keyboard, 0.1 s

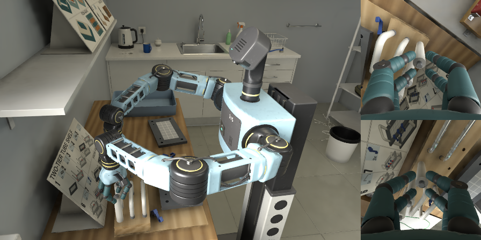R -240 674 835, 0 100 0, 78 0 63, 15, tips 19 -16 131, 19 16 131, -19 16 131, -19 -16 131. L -209 676 656, 0 100 -1, -79 0 -62, 15, tips 19 15 131, 19 -16 131, -19 -16 131, -19 16 131. Base. Camera 859, 1 49 87, 100 -2 0

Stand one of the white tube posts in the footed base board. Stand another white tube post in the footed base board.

R> f2 s1 x9 thumb 0 3 0 index 0 -4 0 middle 0 -4 0 ring 0 4 0 L> f2 x8 thumb 0 -3 0 index 0 2 0 middle 0 2 0 ring 0 -2 0
